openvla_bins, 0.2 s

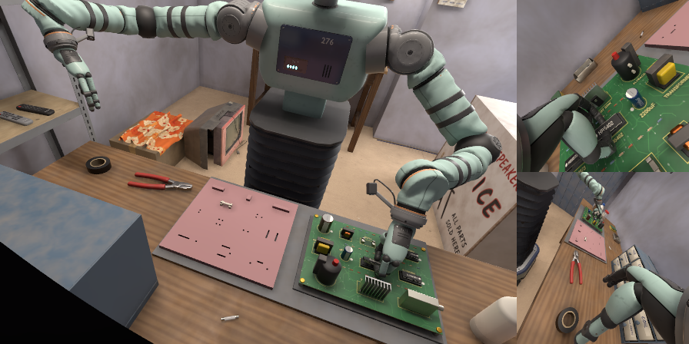R -432 -189 681, -11 77 63, 65 53 -54, 81, tips 13 -10 103, 18 89 104, 3 90 105. L 254 204 577, -15 73 66, 31 -60 74, 5, tips 14 -25 91, 15 -49 92, 6 -38 54. Camera 525, 11 -78 -62

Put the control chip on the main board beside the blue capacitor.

128 128 128 128 128 128 255 128 128 128 128 128 128 128 128 128 128 128 128 128 128 128 0 128 128 128 128 128 128 128 128 128
